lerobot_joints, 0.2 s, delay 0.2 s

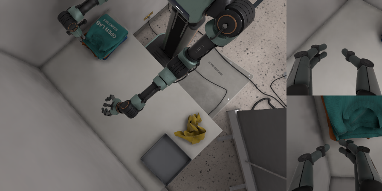R joints 9 13 83 7 -93 -89, 464 -351 136, -2 -11 -99, 6 99 -11, 22, tips 0 -20 145, 12 19 147, -12 19 147. L joints 23 -4 59 32 -60 26, 622 80 154, 37 -52 -77, -81 -58 0, 38, tips 0 28 146, 12 -27 146, -12 -27 147. Torso joints 942. Base. Camera 512 272 1322, -7 -7 -99, -74 67 0
{"right_j1.pos": 9.4, "right_j2.pos": 13.0, "right_j3.pos": 82.6, "right_j4.pos": 6.7, "right_j5.pos": -93.0, "right_j6.pos": -88.6, "right_grip.pos": 18, "right_thumb_x.pos": 0.0, "right_thumb_y.pos": -20.3, "right_thumb_z.pos": 145.4, "right_index_x.pos": 11.5, "right_index_y.pos": 19.1, "right_index_z.pos": 146.9, "right_middle_x.pos": -11.5, "right_middle_y.pos": 19.3, "right_middle_z.pos": 147.0, "left_j1.pos": 23.3, "left_j2.pos": -3.9, "left_j3.pos": 58.5, "left_j4.pos": 32.3, "left_j5.pos": -60.2, "left_j6.pos": 25.6, "left_grip.pos": 30, "left_thumb_x.pos": 0.0, "left_thumb_y.pos": 28.2, "left_thumb_z.pos": 145.8, "left_index_x.pos": 11.5, "left_index_y.pos": -26.8, "left_index_z.pos": 146.4, "left_middle_x.pos": -11.5, "left_middle_y.pos": -26.5, "left_middle_z.pos": 146.6, "t1.pos": 941.6, "forward.pos": 0.0, "left.pos": 0.0, "turn_left.pos": 0.0}

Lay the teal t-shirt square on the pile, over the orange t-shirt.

{"right_j1.pos": 8.9, "right_j2.pos": 13.1, "right_j3.pos": 83.4, "right_j4.pos": 6.9, "right_j5.pos": -93.5, "right_j6.pos": -88.7, "right_grip.pos": 18, "right_thumb_x.pos": 0.0, "right_thumb_y.pos": -22.7, "right_thumb_z.pos": 145.4, "right_index_x.pos": 11.5, "right_index_y.pos": 21.4, "right_index_z.pos": 146.9, "right_middle_x.pos": -11.5, "right_middle_y.pos": 21.6, "right_middle_z.pos": 147.0, "left_j1.pos": 23.3, "left_j2.pos": -3.9, "left_j3.pos": 58.5, "left_j4.pos": 32.2, "left_j5.pos": -60.2, "left_j6.pos": 25.6, "left_grip.pos": 30, "left_thumb_x.pos": 0.0, "left_thumb_y.pos": 28.5, "left_thumb_z.pos": 145.9, "left_index_x.pos": 11.5, "left_index_y.pos": -27.1, "left_index_z.pos": 146.5, "left_middle_x.pos": -11.5, "left_middle_y.pos": -26.8, "left_middle_z.pos": 146.7, "t1.pos": 941.6, "forward.pos": -0.2, "left.pos": -0.1, "turn_left.pos": 0.0}
